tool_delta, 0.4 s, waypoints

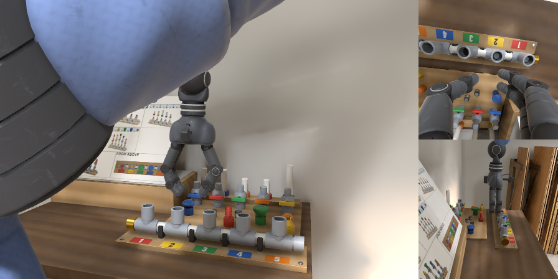R -46 225 770, -4 100 1, -97 -4 23, 38, tips 0 -31 177, 15 30 178, -15 30 178. Camera 1168, 0 14 99, 100 1 0

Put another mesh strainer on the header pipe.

R408466530501498504499t500500500i500500500m500500500
